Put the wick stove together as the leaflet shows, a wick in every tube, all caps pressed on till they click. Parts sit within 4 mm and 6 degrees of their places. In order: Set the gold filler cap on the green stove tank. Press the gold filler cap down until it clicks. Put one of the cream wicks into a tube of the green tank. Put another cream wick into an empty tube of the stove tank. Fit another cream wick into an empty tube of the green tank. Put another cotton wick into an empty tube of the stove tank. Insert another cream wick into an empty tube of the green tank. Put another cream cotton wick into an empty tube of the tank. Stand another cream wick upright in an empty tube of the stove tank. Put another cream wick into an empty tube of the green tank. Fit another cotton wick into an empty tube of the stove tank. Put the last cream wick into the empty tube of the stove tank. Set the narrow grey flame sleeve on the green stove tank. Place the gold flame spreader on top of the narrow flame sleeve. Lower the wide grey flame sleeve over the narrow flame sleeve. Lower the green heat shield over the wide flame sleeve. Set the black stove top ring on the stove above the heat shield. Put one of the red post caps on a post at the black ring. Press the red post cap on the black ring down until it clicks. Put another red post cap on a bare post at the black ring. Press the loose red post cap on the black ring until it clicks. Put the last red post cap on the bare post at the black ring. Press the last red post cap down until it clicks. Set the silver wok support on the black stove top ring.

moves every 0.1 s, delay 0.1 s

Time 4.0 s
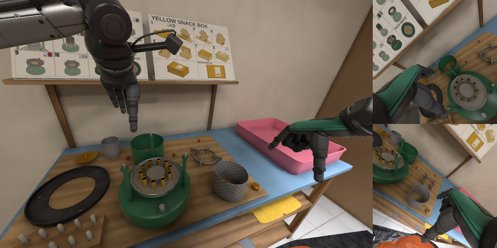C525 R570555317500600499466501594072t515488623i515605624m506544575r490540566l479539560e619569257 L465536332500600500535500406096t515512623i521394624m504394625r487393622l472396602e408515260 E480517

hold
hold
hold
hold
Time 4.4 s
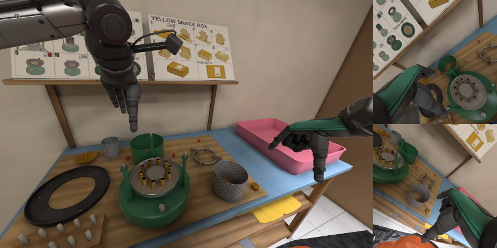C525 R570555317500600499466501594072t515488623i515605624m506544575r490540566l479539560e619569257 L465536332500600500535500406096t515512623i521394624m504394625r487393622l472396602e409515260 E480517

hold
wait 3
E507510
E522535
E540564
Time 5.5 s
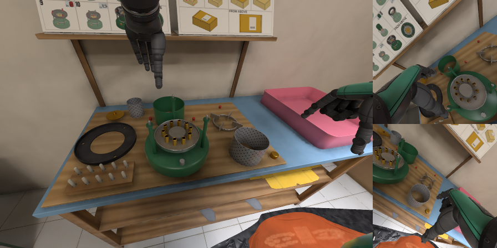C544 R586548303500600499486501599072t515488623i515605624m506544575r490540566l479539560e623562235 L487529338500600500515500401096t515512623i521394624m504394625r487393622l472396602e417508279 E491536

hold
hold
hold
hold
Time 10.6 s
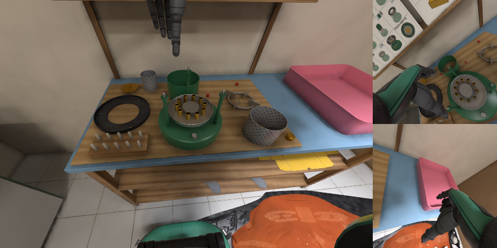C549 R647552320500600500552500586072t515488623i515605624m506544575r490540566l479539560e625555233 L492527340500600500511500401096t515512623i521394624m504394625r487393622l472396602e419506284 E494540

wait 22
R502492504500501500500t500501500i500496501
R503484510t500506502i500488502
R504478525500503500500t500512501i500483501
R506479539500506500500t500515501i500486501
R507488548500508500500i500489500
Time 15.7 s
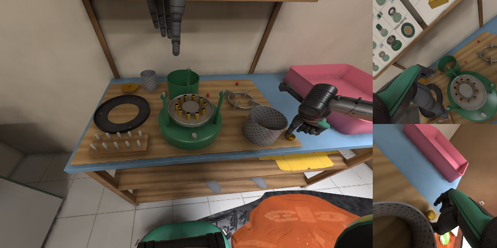C549 R605602328501600499594500535031t515515625i515578625m506544574r490540567l479539560e626531250 L492527340500600500511500401096t515512623i521394624m504394625r487393622l472396602e419506284 E494540

hold
hold
R501507499t500505500i500495500
R501513497
R500515497499500500500t500505500i500495500m500500501
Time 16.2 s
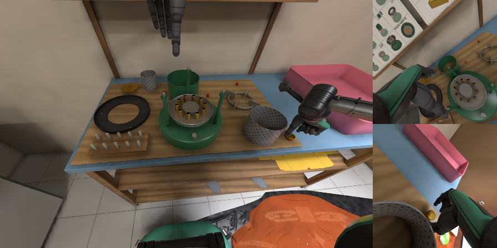C549 R606603328501600499594500535027t515517625i515575625m506544574r490540567l479539560e626532250 L492527340500600500511500401096t515512623i521394624m504394625r487393622l472396602e419506284 E494540

R501510500t500505500i500495500
R501505501t500504500i500495500
Rt500505500i500495500
Rt500505500i500495500
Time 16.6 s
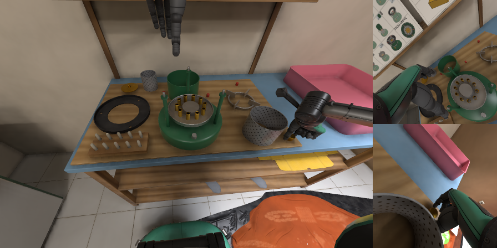C549 R606606327501600498594500535019t515523625i515570626m506544574r490540567l479539560e625531251 L492527340500600500511500401096t515512623i521394624m504394625r487393622l472396602e419506284 E494540

Rt500505500i500495500
Rt500505500i500494500
Rt500504499i500496499m500500499r500500499l500500499
Rt500508497i501492497m500500497r500500497l500500498
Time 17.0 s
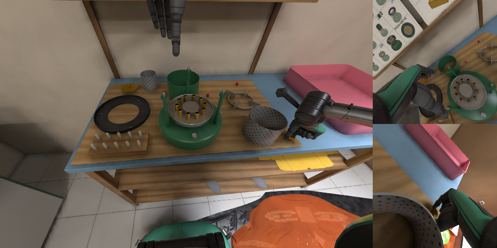C549 R606606327501600499594500535014t515526625i515567626m506544575r490540567l479539560e625531251 L492527340500600500511500401096t515512623i521394624m504394625r487393622l472396602e419506284 E494540

Rt500512496i501489496l501500497
Rm500500497r500500497
R501500501m500500497r500500497l501501497
R501493502i502489497m500500497r500500497
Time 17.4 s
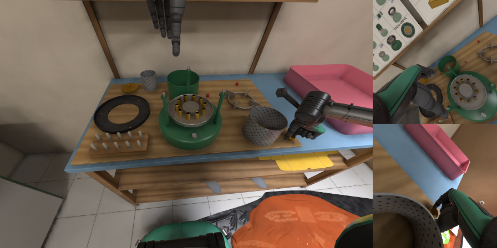C549 R605606327501600499594500535013t515527624i515566625m506544571r490540563l479539557e625531251 L492527340500600500511500401096t515512623i521394624m504394625r487393622l472396602e419506284 E494540

R503483504m500500497r500500497l501500498
R505473507m500500497r500500497l500500498
R506469510
R506473510m500500497r500501497l500500498
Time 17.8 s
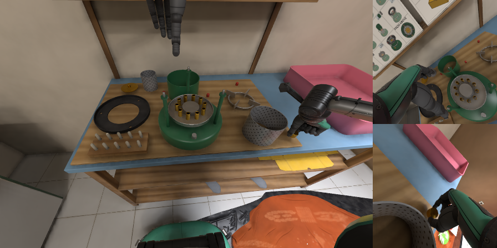C549 R607599329501600499594500535013t515527624i515566625m506544567r490540560l479540554e626531249 L492527340500600500511500401096t515512623i521394624m504394625r487393622l472396602e419506284 E494540

R505481508
R504490504m500500497l500501498
R502496502
Rm500501498r499501499
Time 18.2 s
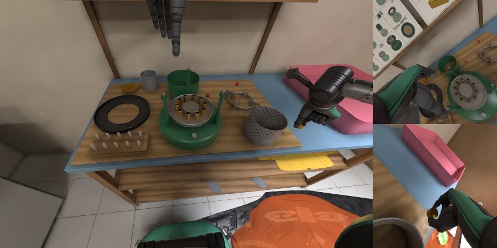C549 R608592331501600498594500535013t515527624i515566625m506544564r490541557l479540552e626530249 L492527340500600500511500401096t515512623i521394624m504394625r487393622l472396602e419506284 E494540

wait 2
Rt501511497r500501499l500501499
R501500501
R502500501
R503499501500501500500
R504499501
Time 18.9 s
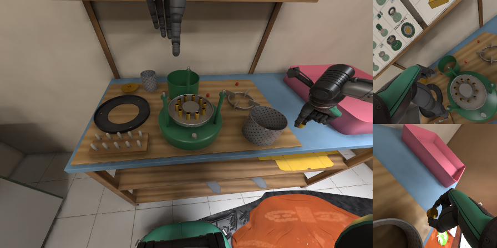C549 R608591332501600498594500535013t515527624i515566625m506545563r490542556l478542551e626530249 L492527340500600500511500401096t515512623i521394624m504394625r487393622l472396602e419506284 E494540

R505498501500501501500
R506498501500501501500
R507498500500502500500
R508497500
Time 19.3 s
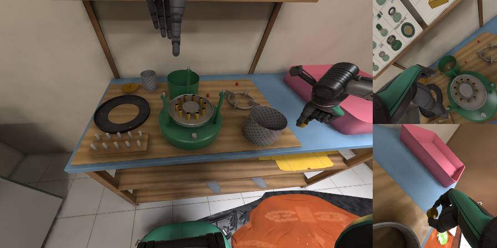C549 R610590332500600499594501534013t515527624i515566625m506545563r490542556l478542551e626531249 L492527340500600500511500401096t515512623i521394624m504394625r487393622l472396602e419506284 E494540

R508497501500502500500
R508496501e500499499
R508496501500502500500e500498499
R508496501500502500500e500498498
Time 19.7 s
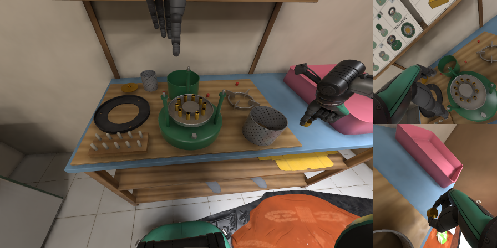C549 R613589332500600499595500532013t515527624i515566625m506545563r490542556l478542551e626532248 L492527340500600500511500401096t515512623i521394624m504394625r487393622l472396602e419506284 E494540

R508497501500502500500e501503499
R508496501500502500500e501504498
R508497502e501503499
R508496502500501500500e500502498
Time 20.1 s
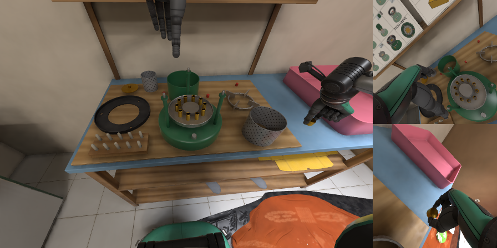C549 R616587332500600499596500529013t515527624i515566625m506545563r490542556l478542551e626533247 L492527340500600500511500401096t515512623i521394624m504394625r487393622l472396602e419506284 E494540

R507498500500501500500t502511498r500501500e501504498
Re500503498
R501500502e500496502
R501497505e500491504
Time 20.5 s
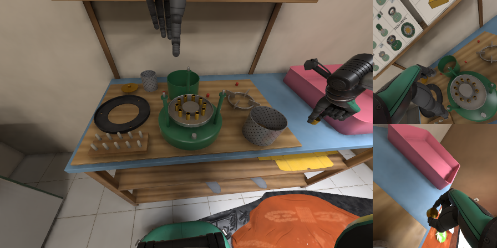C549 R618586332500600499596500528014t516527624i515566625m506545563r490543556l478542551e626533247 L492527340500600500511500401096t515512623i521394624m504394625r487393622l472396602e419506284 E494540

R502496505e500491504
R503496504
R502496505
R502495506
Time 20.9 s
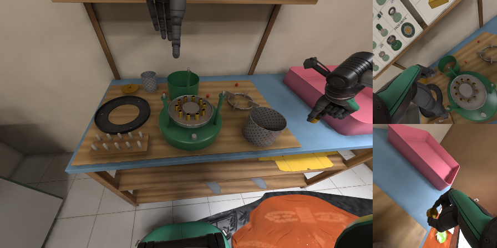C548 R618585334500600499596500528014t516527624i515566625m506545563r490543556l478542551e626531248 L492528340501600500511500401096t515512623i521394624m504394625r487393622l472396602e419507284 E494540

R500493507
R499493507501499501500
R499492508
R499492508500498500500e494472506
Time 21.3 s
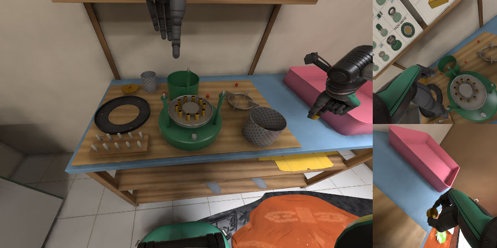C548 R618583336500600500596501528014t516527624i515566625m506545563r490543556l478542551e625528250 L492528340500600500511500401096t515512623i521394624m504394625r487393622l472396602e419506284 E494540

R499491509500498500500e488447508
R500488509500498500500
R499488508
R498489507500498501500
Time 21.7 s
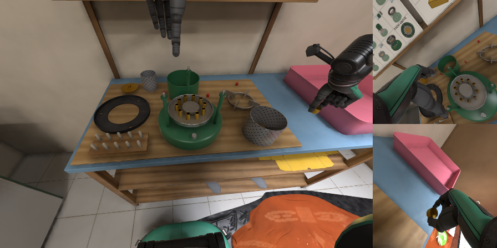C549 R617578339500600499595501531014t516527624i515566625m506545563r490543556l478542551e622513253 L492527340501600500511500401096t515512623i521394624m504394625r487393622l472396602e420506284 E494540

R500487508
R500487508500498500500
R500486508500498500500
R501486507500498500500
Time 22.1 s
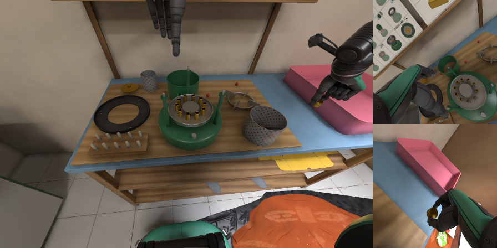C549 R616573342499600499594501533014t516527624i515566625m506545563r490543556l478542551e620510254 L492527340500600500511500401096t515512623i521394624m504394625r487393622l472396602e419506284 E494540

R502485506
R503486505500499500500
R503486504500499500500t499511497
R504485504
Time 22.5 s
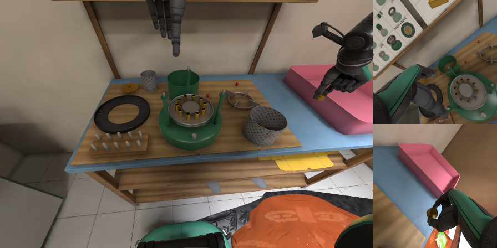C549 R617567344499600500594501535014t516527624i515566625m506545563r490543556l478542551e619508254 L492527340500600500511500401096t515512623i521394624m504394625r487393622l472396602e419506284 E494540

R504486503500499500500
R504487503
R504488502
R505488502
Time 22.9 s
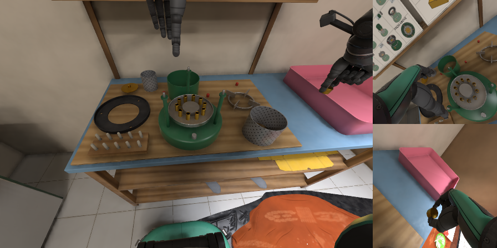C549 R618561345499600500593501536014t515527624i515566625m506545563r490543556l478542551e619506254 L492527340500600500511500401096t515512623i521394624m504394625r487393622l472396602e419506284 E494540

R505489501t502511497
R505491501
R504492501
R504493501
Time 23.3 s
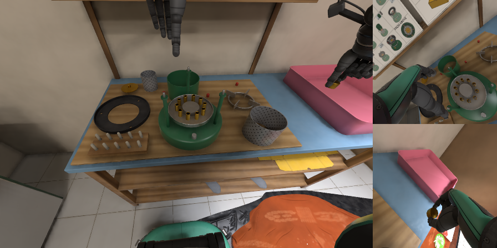C549 R619556345499600500593501536014t516527624i515566625m506545563r490543556l478542551e619505253 L492527340500600500511500401096t515512623i521394624m504394625r487393622l472396602e419506284 E494540

R504494501
R503496501
R502498500
R502499500
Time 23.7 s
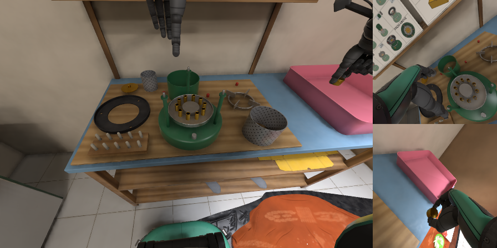C549 R620554345499600500593501536014t516527624i515566625m506545563r490543556l478542551e619505253 L492527340500600500511500401096t515512623i521394624m504394625r487393622l472396602e419506284 E494540

hold
hold
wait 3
R500500502
R498499503
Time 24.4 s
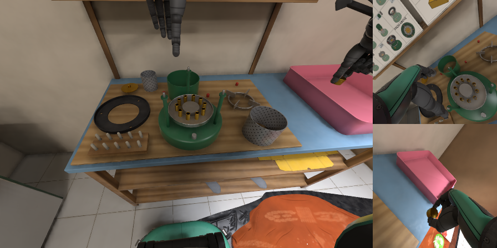C549 R621554345499600500593501536014t516527624i515566625m506545563r490543556l478542551e619505253 L492527340500600500511500401096t515512623i521394624m504394625r487393622l472396602e419506284 E494540

R498498503
hold
hold
hold
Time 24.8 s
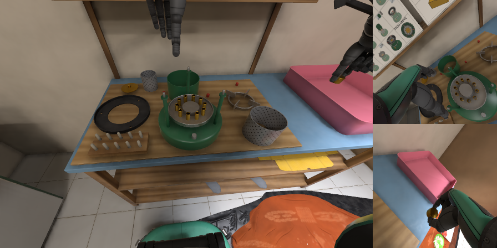C549 R620553346499600500593501536014t516527624i515566625m506545563r490543556l478542551e618504253 L492527340500600500511500401096t515512623i521394624m504394625r487393622l472396602e419506284 E494540

R500502496500497500500 L492501498
R498504491499493500500 L481502495
R496507484499488500500 L468504490
R495508480500484499500 L462506487
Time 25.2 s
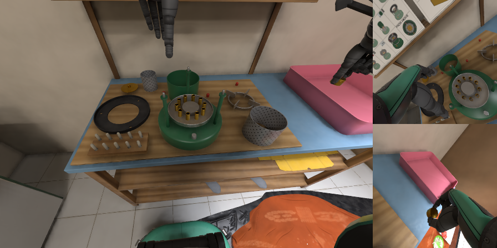C549 R619554342500600499590501544014t516527624i515566625m506545563r490543556l478542551e621509249 L485528338501600500511500401096t515512623i521394624m504394625r487393622l472396602e413508282 E494540

R495509479500484500500e520577486 L461506486
R489508485500484500500e510594502 L465506488
R488510487499485500500 L466506489e469508479
R486511482499485499500 L461507489499500500500e467510475
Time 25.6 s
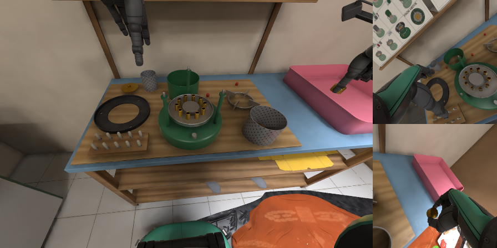C549 R614557336500600500578500563014t516527624i515566625m506545563r490543556l478542551e625542247 L470530332501600501511501401096t515512623i521394624m504394625r487393622l472396602e399512274 E494540

R481512476499484499500 L456507486e466510470
R470513472499485499500e494532485 L455508484
R461514474499488500500e500511483 L460507485
R454513480e505490490 L471506490
